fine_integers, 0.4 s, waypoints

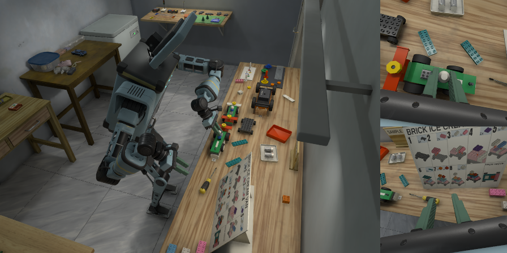R 373 -493 255, 67 15 -72, 22 -98 0, 32. L 464 -73 113, 56 -7 -83, -13 -99 0, 20. Base. Camera 595 -1219 1127, -20 74 -64, 97 22 -4
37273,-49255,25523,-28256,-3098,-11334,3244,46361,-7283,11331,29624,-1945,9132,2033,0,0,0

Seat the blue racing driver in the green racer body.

37272,-49254,25522,-28256,-3098,-11333,3244,46318,-7340,11099,29580,-2101,9119,1216,4,-10,0
